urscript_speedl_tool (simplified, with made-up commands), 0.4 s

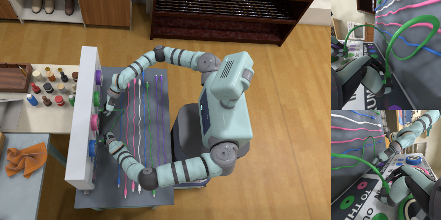R -183 1219 554, -57 82 -3, 4 0 -100, 5, tips 15 26 91, 16 49 91, 6 38 52. L -178 1329 423, -57 82 -2, 4 0 -100, 6, tips 15 -25 91, 15 -49 92, 6 -38 52. Base. Camera 1382, 11 90 43, 99 -12 0

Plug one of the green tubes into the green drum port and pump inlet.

right: speedl(in_tool([-0.019, 0.002, 0.023, 0.00, 0.00, 0.00]), a=5)
right: rq_move(255)
right: set_thumb([0.000, 0.000, 0.000])
right: set_index([0.000, 0.000, 0.000])
right: set_middle([0.000, 0.000, 0.000])
left: speedl(in_tool([-0.031, -0.003, 0.005, 0.00, 0.00, 0.00]), a=5)
left: rq_move(255)
left: set_thumb([0.000, 0.000, 0.000])
left: set_index([0.000, 0.000, 0.000])
left: set_middle([0.000, 0.000, 0.000])
set_base([0.000, 0.000, 0.000])
